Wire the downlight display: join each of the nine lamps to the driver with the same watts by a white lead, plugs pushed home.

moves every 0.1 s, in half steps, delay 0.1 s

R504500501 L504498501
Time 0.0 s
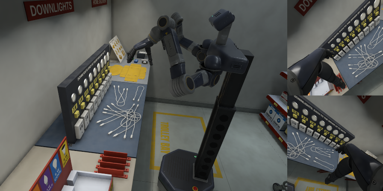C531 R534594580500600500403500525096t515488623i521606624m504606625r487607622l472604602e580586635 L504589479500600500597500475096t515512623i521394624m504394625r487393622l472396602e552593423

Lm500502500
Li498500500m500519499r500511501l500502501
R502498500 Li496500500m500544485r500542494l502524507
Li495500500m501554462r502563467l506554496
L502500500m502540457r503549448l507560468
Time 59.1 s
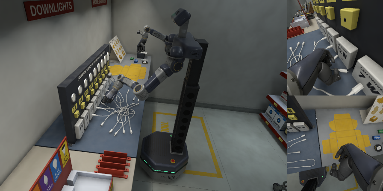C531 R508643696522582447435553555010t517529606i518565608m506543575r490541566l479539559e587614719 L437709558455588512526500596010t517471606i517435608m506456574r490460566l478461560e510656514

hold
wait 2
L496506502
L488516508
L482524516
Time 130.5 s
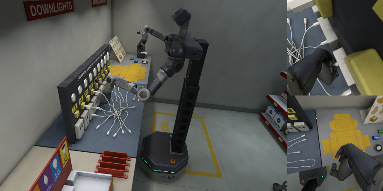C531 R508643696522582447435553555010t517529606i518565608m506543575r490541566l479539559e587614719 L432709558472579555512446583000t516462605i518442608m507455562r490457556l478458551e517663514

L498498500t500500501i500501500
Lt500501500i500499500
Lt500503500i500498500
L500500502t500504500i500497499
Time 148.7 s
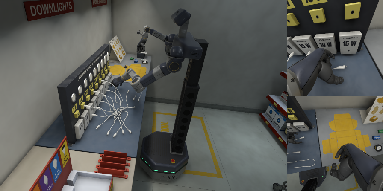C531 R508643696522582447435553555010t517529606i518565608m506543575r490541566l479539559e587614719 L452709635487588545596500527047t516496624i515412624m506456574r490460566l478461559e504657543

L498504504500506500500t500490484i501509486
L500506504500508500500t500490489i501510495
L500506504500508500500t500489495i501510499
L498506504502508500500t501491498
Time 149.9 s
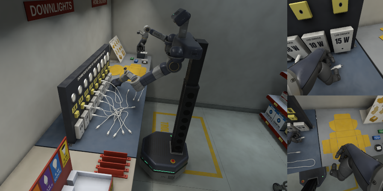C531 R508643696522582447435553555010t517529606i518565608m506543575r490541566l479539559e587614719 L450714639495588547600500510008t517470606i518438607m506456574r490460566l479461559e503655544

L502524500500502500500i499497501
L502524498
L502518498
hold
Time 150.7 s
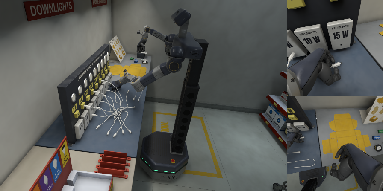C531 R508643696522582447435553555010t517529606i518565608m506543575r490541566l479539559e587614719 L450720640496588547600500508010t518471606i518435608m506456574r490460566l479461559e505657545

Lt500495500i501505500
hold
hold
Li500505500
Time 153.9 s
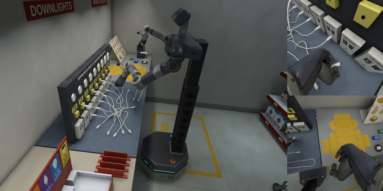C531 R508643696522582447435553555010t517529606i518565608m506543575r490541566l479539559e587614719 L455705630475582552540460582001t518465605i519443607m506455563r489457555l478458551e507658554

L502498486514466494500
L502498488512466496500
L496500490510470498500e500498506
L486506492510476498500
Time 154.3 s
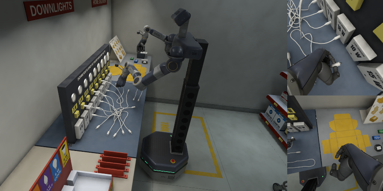C531 R508643696522582447435553555010t517529606i518565608m506543575r490541566l479539559e587614719 L454705627464578552517451585001t518465605i519443607m506455563r489457555l478458551e508659555

L472512494508484498500
L464518499504492500500
L464518499
L474514500500498500500t501487493i502512492
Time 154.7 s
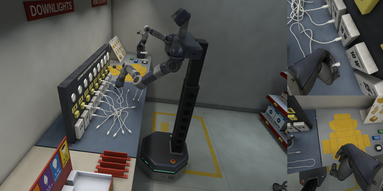C531 R508643696522582447435553555010t517529606i518565608m506543575r490541566l479539559e587614719 L448708627459576551508447584001t518465605i519443607m506455563r489457555l478458551e507657557

L484506500t501488494i502512493
Lt501489494i500511493
hold
Lt504489494
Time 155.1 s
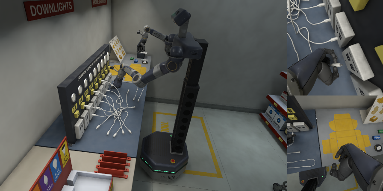C531 R508643696522582447435553555010t517529606i518565608m506543575r490541566l479539559e587614719 L444710627459576551507447585000t516465606i520443607m506455563r489457555l478458551e507656559

L502500496
hold
hold
hold
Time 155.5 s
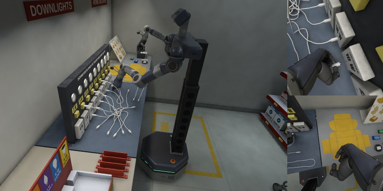C531 R508643696522582447435553555010t517529606i518565608m506543575r490541566l479539559e587614719 L444710627459576551507447585001t518465606i519443607m506455563r489457555l478458551e507656559

L502500498
hold
hold
hold
L492496496500504496500
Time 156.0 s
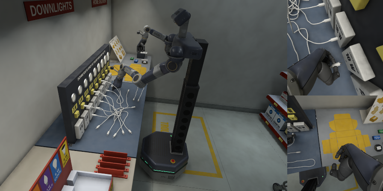C531 R508643696522582447435553555010t517529606i518565608m506543575r490541566l479539559e587614719 L444710627459576551507447585001t518465606i519443607m506455563r489457555l478458551e507656559

L482494496500508490500
L482494498
L488496500500502498500
L492498498
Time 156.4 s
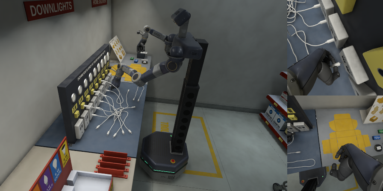C531 R508643696522582447435553555010t517529606i518565608m506543575r490541566l479539559e587614719 L441710627464578552508447584001t518465606i519443607m506455563r489457555l478458551e505654560

L494496498
L496494498
L496494498
L494498498t502485492i503513492
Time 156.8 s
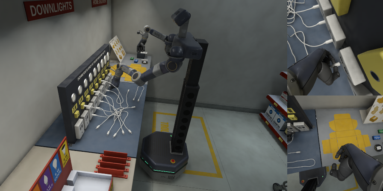C531 R508643696522582447435553555010t517529606i518565608m506543575r490541566l479539559e587614719 L440709627464578552508447584001t518465606i519443607m506455563r489457555l478458551e505653561

L494500496t502483490i503515490
L496500498t503480488i504518488
L496500500t504478486i505520486
L494496502t504476484i505522484
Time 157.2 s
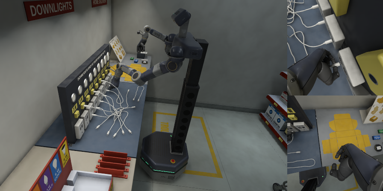C531 R508643696522582447435553555010t517529606i518565608m506543575r490541566l479539559e587614719 L439710627464578552508447584000t518464605i519443607m506455563r489457555l478458551e505653561

L492494500t505475482i506523482
L490494498
L488492496
L482492494
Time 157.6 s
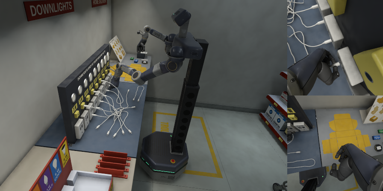C531 R508643696522582447435553555010t517529606i518565608m506543575r490541566l479539559e587614719 L439710627465578552508447584000t518464605i518443607m506455563r489457555l478458551e505652562

L476492494
L476490496
L472488498t504476482
L474488500
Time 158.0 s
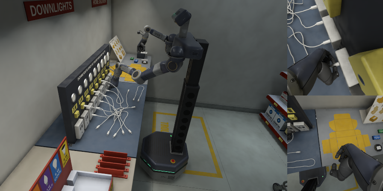C531 R509643696522582447435553555010t517529606i518565608m506543575r490541566l479539559e587614719 L437709628465578552507447585000t515463605i518442608m506455563r489457555l478458551e504650564

L478488500
L482488500
L486490498
hold
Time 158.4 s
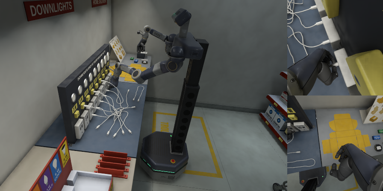C531 R508643696522582447435553555010t517529606i518565608m506543575r490541566l479539559e586614719 L437709628465578552507447584000t514462605i518442608m506455563r489457555l478458551e504650564

hold
hold
R500508484500498502500 L492494496t504488493i503514492
R501518468502496504500 L498496496t499500500i500501500
R501530446504494508500 L500496498t500501500i500499500
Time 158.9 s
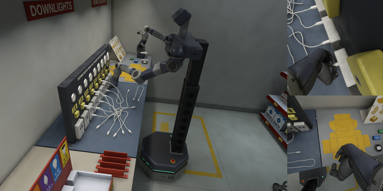C531 R508644694522582447434552554010t517529606i518565608m506543575r490541566l479539559e587616719 L437709628464578552507447584000t514463605i518442608m506455563r489457555l478458551e504651563

R503540428504492510500 L498498498t500502500i500497500
R505548416504490512500e506536496 Lt501504500i500497499
R506552410504490514500e498538494 L504498496t501507500i499495499m500501503r500501502l500501501
R504554406504490516500e492540494 L510488492t502506501m500501507r501504504l501503503
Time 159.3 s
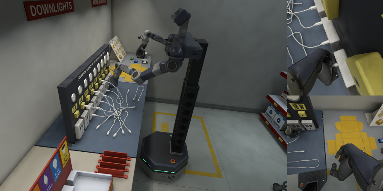C531 R508654679519585452427545551010t517529606i518565608m506543575r490541566l479539559e587624718 L436709628464577552508447584005t514467605i518438608m506455563r489457556l478458551e504651563

R504554406504488516500e484540494 L518478484t503503501m500502507r500501505l500501504
R504554408502488514500e478540494 L542472475500500498500m500500506r500501503l501501503e499518458
R504554408502488514500e470542494 L569468469m500500505r500499505l501500505e507530444
R504554408502488516500e462544491 L583460463500504498500l501501504e515536442
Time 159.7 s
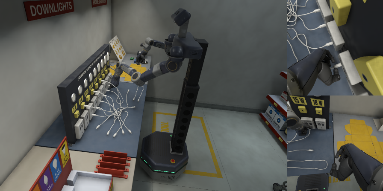C531 R508667659513588455418536545010t517529606i518565608m506543575r490541566l479539559e583632717 L443704624465578552507447584011t517471606i517435608m506457571r490459561l478460555e505655554

R504554408502488516500 L583452457500506498500l500500504e519534444
R504554408502490516500 L577442451500510498500r500500502e517526446
R504554408502488516500 L569436445500512498500m500500501e515518446
R502554408500488516500 L559434437500514498500r500501501
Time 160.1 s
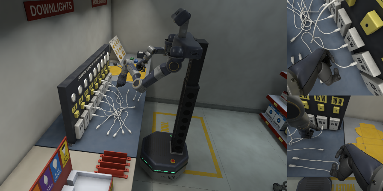C531 R508679639507590456411525538010t517529606i518565608m506543575r490541566l479539559e572644713 L460693615469578554512447584011t517471606i517434608m506457574r490459565l478461560e509662542

R501554410500488516500 L551438429498518498500
R503554410500488516500 L541446419498520498500r500501501
R503554410500488516500 L534452409498524496500e521508430
R503552410500488516500 L528456400498526496500e523504424
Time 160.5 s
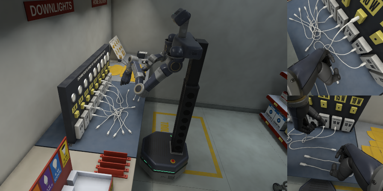C531 R508691619501590456405515529010t517529606i518565608m506543575r490541566l479539559e563657703 L470681599477579557522447582011t517471606i517434608m506457574r490460566l478461560e513664528

R501550414500488514500 L524460398498526496500e525498418
R501548424498488514500 L522462398500526496500e525484410
R503544432498490512500 L522460398498526498500e528474404
R503538442498492510500 L522460398498526498500e532462401
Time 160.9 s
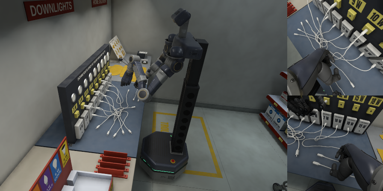C531 R508702601496589455402506519010t517529606i518565608m506543575r490541566l479539559e558667693 L475672577490579560536446576011t517471606i517434608m506457574r490460566l478461560e519662509

R503532452498494508500 L522460398498526496500e536446393
R503524468498496506500 L520460398498526496500e546432389
R502516480500496504500 L522460398498526498500e562422393
R500506490500498504500 L522460400498526498500e574418403
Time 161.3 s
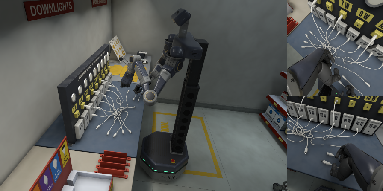C531 R508709592494588454401501515010t517529606i518565608m506543575r490541566l479539559e557671687 L480664555503580560550447569011t517471606i517434608m506457574r490460566l478461560e530648486

L524460400498526498500e581414417
L522460400498526498500e587412431
L522460400498526498500e591410445
L522460402498526498500e583426463
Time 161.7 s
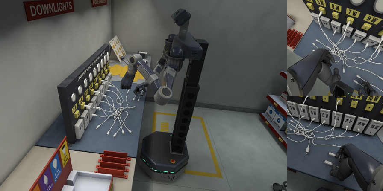C531 R508709590493588454401500515010t517529606i518565608m506543575r490541566l479539559e557671687 L485655532516581557561447559011t517471606i517434608m506457574r490460566l478461560e549629470

R502500502 L522460402498526498500e560458483
L520462408498526498500e548482491
L519466416496524498500e534484495
L515474438496518500500e522486496
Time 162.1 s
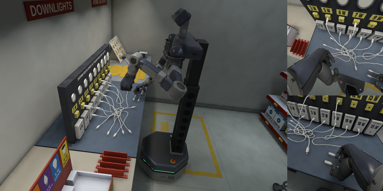C531 R508709591493588454401500515010t517529606i518565608m506543575r490541566l479539559e557671687 L489647511527581552570447547011t517471606i517434608m506457574r490460566l478461560e561623467

L511482460498512500500
L506490482
L504496496
hold
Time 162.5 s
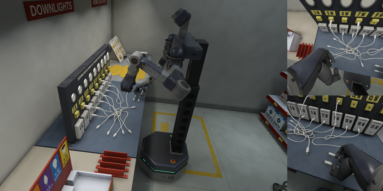C531 R508709591493588454401500515010t517529606i518565608m506543575r490541566l479539559e557672687 L491644503531582548574447542011t517471606i517434608m506457574r490460566l478461560e562621467

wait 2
R502500502
R502500504 L502498506
R502500506 L502498508
hold
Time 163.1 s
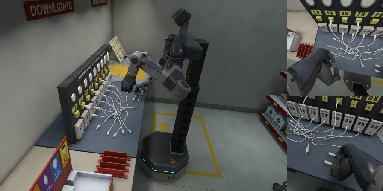C531 R508709591493588454401500515010t517529606i518565608m506543575r490541566l479539559e557671687 L491644504531582548574447542011t517471606i517434608m506457574r490460566l478461560e562621467

hold
hold
R500506492
R500514482500502500500
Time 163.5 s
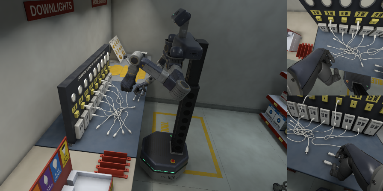C531 R508710590493588454401500515010t517529606i518565608m506543575r490541566l479539559e557672687 L491644504531582548574447542011t517471606i517434608m506457574r490460566l478461560e562621467

R500524474
R498532472500504500500
R498532482
R502530492
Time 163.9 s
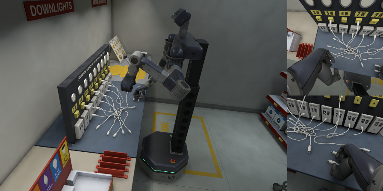C531 R507716585492589454401500517010t517529606i518565608m506543575r490541566l479539559e559676680 L491644504531582548574447542011t517471606i517434608m506457574r490460566l478461560e562621467

R502524500
R502516502498500500500
hold
hold
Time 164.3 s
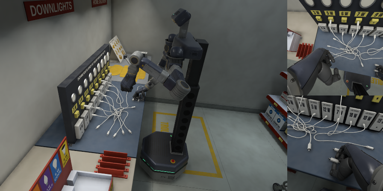C531 R507719585492588453401500517010t518529606i518565607m506543575r490541566l479539559e559676680 L491644504531582548574447542011t517471606i517434608m506457574r490460566l478461560e562621467

hold
Rt500499501
Rt500504501i500496501
hold
Rt500504500i501495500
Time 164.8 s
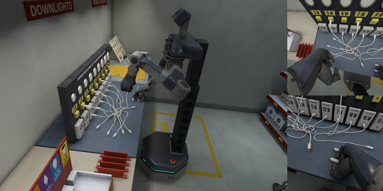C531 R507719585492588453401500517007t518531606i518563608m506543575r490541566l479539559e559676680 L491644504531582548574447542011t517471606i517434608m506457574r490460566l478461560e562621467

Rt500503500i501495500
Ri500495500
Rt499502500i500497500
Rt500507496i501491495m500500498r500500499l500500499
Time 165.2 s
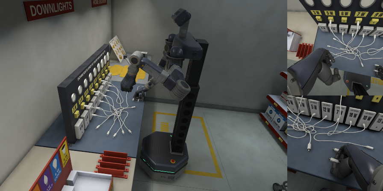C531 R507719585492588453401500517002t518534607i518559608m506543575r490541566l479539559e559676680 L491644504531582548574447542011t517471606i517434608m506457574r490460566l478461560e562621467

Rt502518489i504483488m500500497r500500497l500500497
Rt503524482i506477481m500500497
Rt503523484i505478483m500500497r500500497l501500497
R502492502t503525483i506476482m500500497r500500497
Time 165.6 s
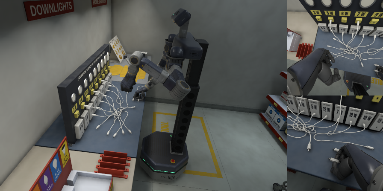C531 R507720585492588454401500517000t518536605i519557607m506543571r490540563l479539557e559676680 L491644504531582548574447542011t517471606i517434608m506457574r490460566l478461560e562621467

R502478502m500500497l501501498
R498460504500502500500t503522485i506476483m500500497r500500497l500501498
R494446512500506498500t502518488i505479486m500500497l500500498
R486448522498514494500t502515491i504483489m500500497r499500497l500500498
